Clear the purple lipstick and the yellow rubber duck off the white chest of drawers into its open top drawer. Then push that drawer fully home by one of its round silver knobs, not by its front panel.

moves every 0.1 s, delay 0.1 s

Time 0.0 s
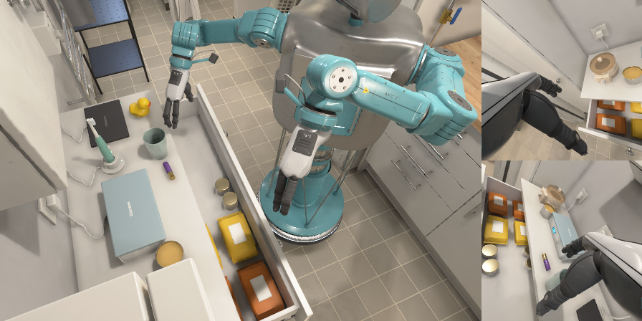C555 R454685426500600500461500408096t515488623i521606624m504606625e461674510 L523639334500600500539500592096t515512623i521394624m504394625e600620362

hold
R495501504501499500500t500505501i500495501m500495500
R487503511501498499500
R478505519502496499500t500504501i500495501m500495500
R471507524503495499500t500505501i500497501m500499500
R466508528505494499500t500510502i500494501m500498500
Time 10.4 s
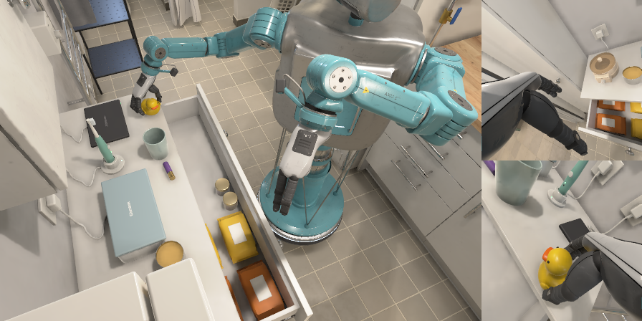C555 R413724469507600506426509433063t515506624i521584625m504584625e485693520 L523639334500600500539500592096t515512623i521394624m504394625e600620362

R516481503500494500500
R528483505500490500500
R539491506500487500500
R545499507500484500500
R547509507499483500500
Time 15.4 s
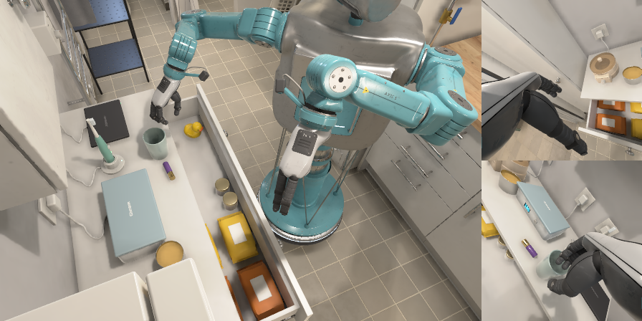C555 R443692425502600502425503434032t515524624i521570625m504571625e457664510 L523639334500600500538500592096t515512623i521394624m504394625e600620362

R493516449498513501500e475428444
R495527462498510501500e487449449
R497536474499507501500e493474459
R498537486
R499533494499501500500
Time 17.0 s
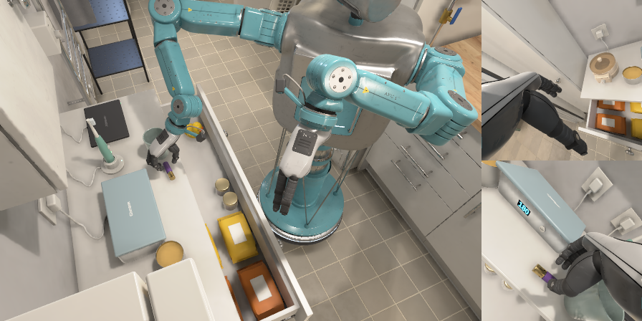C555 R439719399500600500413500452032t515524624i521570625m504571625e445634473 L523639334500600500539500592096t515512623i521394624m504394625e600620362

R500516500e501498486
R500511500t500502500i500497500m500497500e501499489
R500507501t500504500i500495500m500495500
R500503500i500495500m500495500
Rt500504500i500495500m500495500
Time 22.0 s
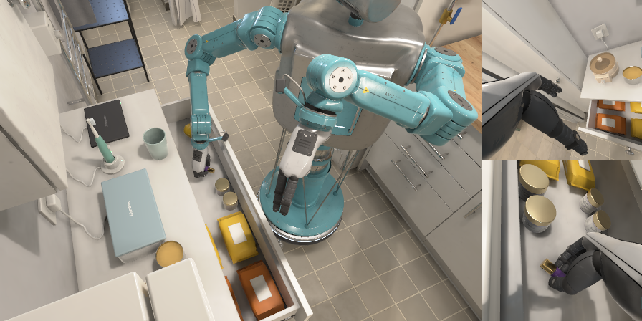C555 R465767428513594531463534414020t515528624i521563626m504563626e463686501 L523639334500600500539500592096t515512623i521394624m504394625e600620362

Rt500498500
R500501500i500504500
hold
Ri501504500
hold
Ri501504500
hold
R500499500i500504501
R500489500
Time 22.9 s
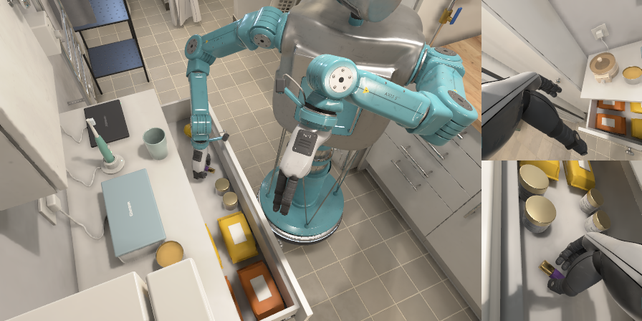C555 R465767428513594531463534414030t515524624i521569625m504569625e463686501 L523639334500600500539500592096t515512623i521394624m504394625e600620362

R500476500t500503500i500501501m500497500
R500464500t500505500i500495500m500495500
R500455500t500505500i500494500m500494500
R499448500t500504500i500494500m500494500
R501444499501499500500t500504500i500494500m500494500
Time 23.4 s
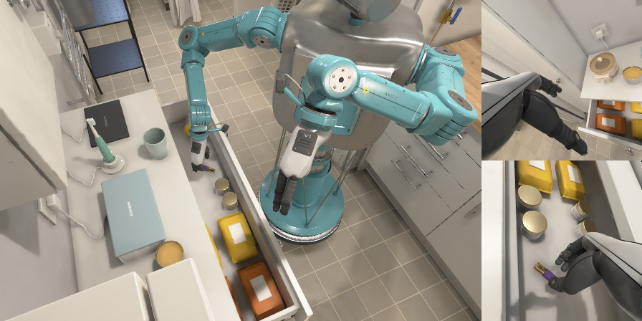C555 R465756428513594531463534413025t515528624i521569626m504566626e458676503 L523639334500600500539500592096t515512623i521394624m504394625e600620362

R508444495501497500500t500504500i500494500m500494500
R514448491501494500500t500504500i500493500m500494500
R517464489501493500500t500504500i500493500m500494500
R517480489502493500500t500504500i500493500m500494500
R518488488502493501500t500504500i500493499m500495499
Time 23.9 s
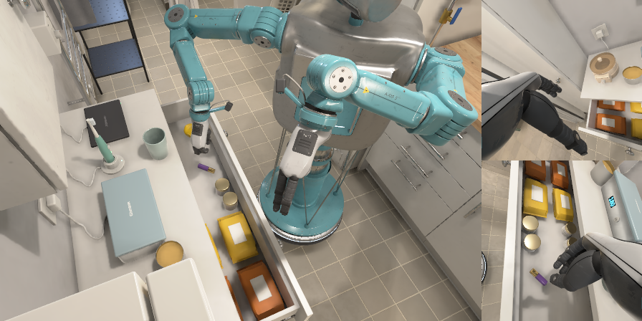C555 R470726425510594533469534411008t515534624i521558626m504556626e450658499 L523639334500600500538500592096t515512623i521394624m504394625e600620362

R518489488501493501500t500504500i500494499
R522491485501491501500t500505500
R535495477502486502500t500505500m500499500
R546499470502482503500t500501500
R551501467502480503500t500506498i499495499m500498500
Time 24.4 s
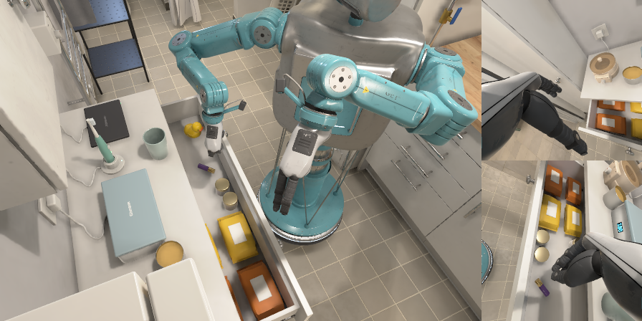C555 R480721418503593536481536409000t515539625i522551625m504551625e453678486 L523639334500600500538500592096t515512623i521394624m504394625e600620362

R552502467501480504500t501511496i499492497m501496499e519526434
R552502467501480504500t501515494i498489496m501496498e516509435
R550503467501479504500t501506498i499496498m500499499e517499436
R549507467501479506500t501503499i500498499m500501500e520493437
R547511467501479509500t501502499e529495440
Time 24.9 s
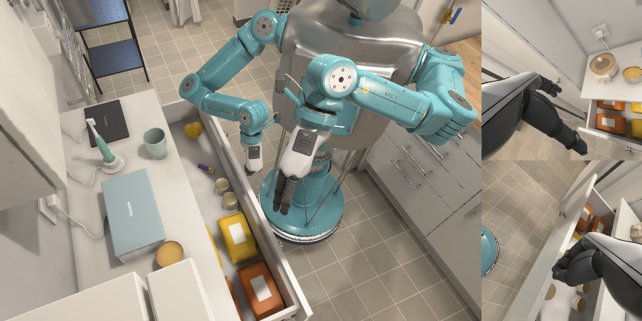C555 R509722399480591536516539409000t514542624i521550626m504549625e464690450 L523639334500600500538500592096t515512623i521394624m504394625e600620362

R542515467501479512500e537498447
R537520469501479515500m500499500
R530523471500480517500i500498499
R525525472499481517500
R520527474499482518500
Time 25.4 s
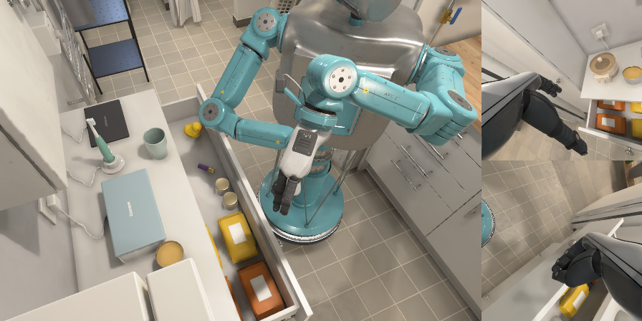C555 R528729383450582526537548420000t515541624i522551625m504549625e483688423 L523639334500600500538500592096t515512623i521394624m504394625e600620362

R517529476499482518500
R515529477498482518500
R513529478498482518500e535506492
R512529479498481517500e535513500
R512529480498481516500e533517507
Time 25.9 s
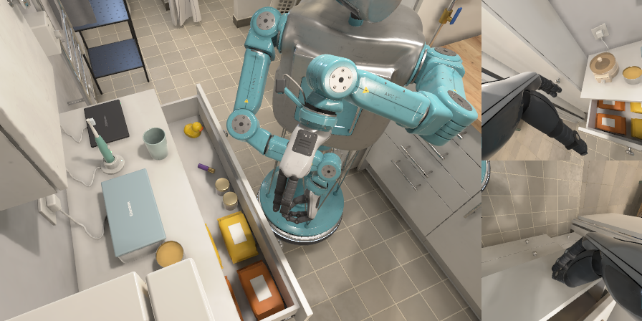C555 R537744367417556500542562434000t515541624i522551625m504549625e503688413 L523639334500600500539500592096t515512623i521394624m504394625e600620362

R510526482498483514500e530517510
R508523485498485512500e525516511
R507521488499486510500i499497499e520513511
R506518490499488508500e517510510
R504514493499491506500e513508508
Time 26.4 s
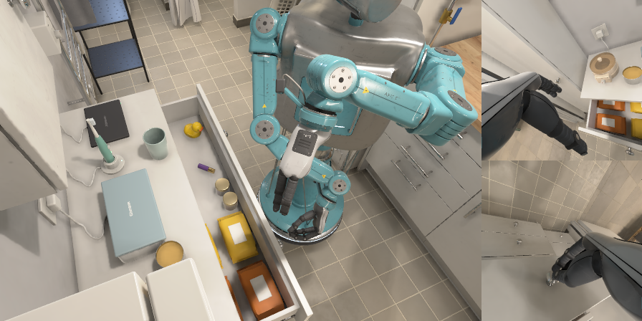C555 R542755356410533472543571445000t515541624i522551625m504549625e519696417 L523639334500600500538500592096t515512623i521394624m504394625e600620362

R502511496500494504500e508505505
R501506498e503503503
R500503500500499500500
R500501501
hold
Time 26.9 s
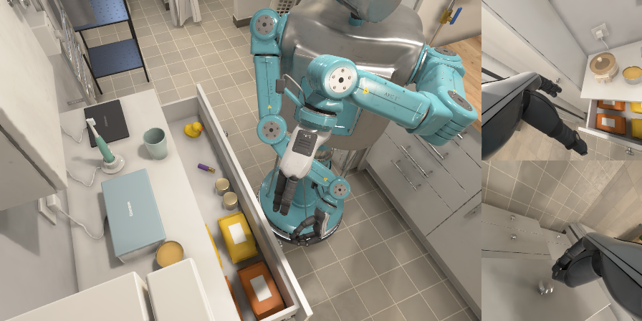C555 R543759353411526464543574448000t515541624i521551625m504549625e524698419 L523639334500600500539500592096t515512623i521394624m504394625e600620362

R498500499
R494500497
R489500495e493502502
R486500494e491504504
R485500494
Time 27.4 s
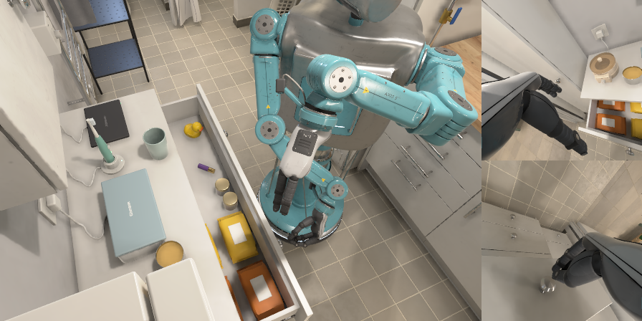C555 R541759352411526464543574448000t515541624i521551625m504549625e522698420 L523639334500600500539500592096t515512623i521394624m504394625e600620362

R485500493i500498499
R485500493
R482500493
R474500491t501508497i499494498m500499499
R469500488t502518493i498487495m500495498
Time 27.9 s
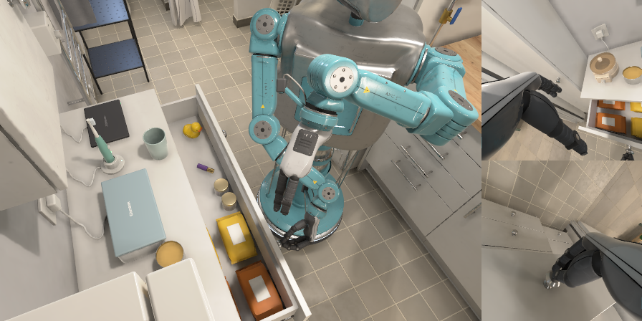C555 R534760349411527463544574449000t515541624i522551625m504549624e517699420 L524639334500600500538500592096t515512623i521394624m504394625e600620362

R466500487t503524489i498483492m500493496
R463500486i498483492
R460499485t504522490m501494497
R459499484
R460499485
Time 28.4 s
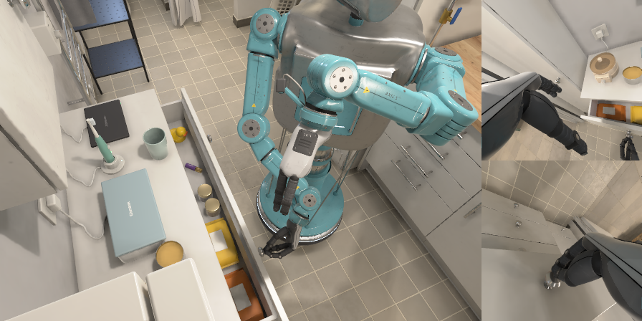C555 R518760343411527463544574449000t514545623i523549625m504548623e509697419 L523639334500600500539500592096t515512623i521394624m504394625e600620362

R464500486
R467500488
R470500489t503516492i497488494m500496498
R473500490t501508496i498493497m499499500
R476500491t500500499i498499499m499501501
